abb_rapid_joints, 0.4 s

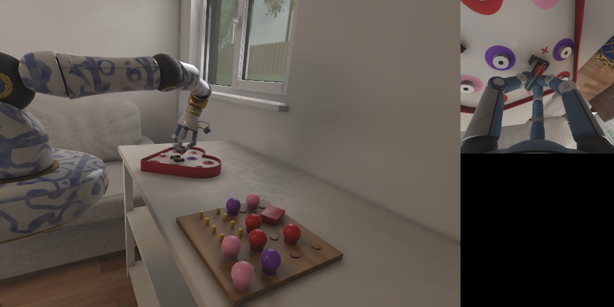R joints -15 80 67 52 -51 91 -129, 466 375 76, -34 -5 -94, -92 -17 34, 6, tips 0 -18 147, 5 5 146, -6 5 145. Torso joints 534. Camera 287 -603 352, 36 89 -27, 93 -36 8
MoveAbsJ [-15.1,79.8,67.0,51.7,-51.3,91.0,-129.5], vmax, fine, tool0;
g_MoveTo 6.2;
Set_thumb [0.0,-17.8,146.7];
Set_index [4.9,5.5,145.8];
Set_middle [-6.2,5.2,145.1];
Set_torso [534.5];

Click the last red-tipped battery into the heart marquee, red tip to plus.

MoveAbsJ [-15.6,80.3,66.6,51.1,-51.6,90.8,-130.2], vmax, fine, tool0;
g_MoveTo 0.4;
Set_thumb [0.0,0.1,137.7];
Set_index [-12.3,-7.7,131.9];
Set_middle [10.7,-6.2,132.8];
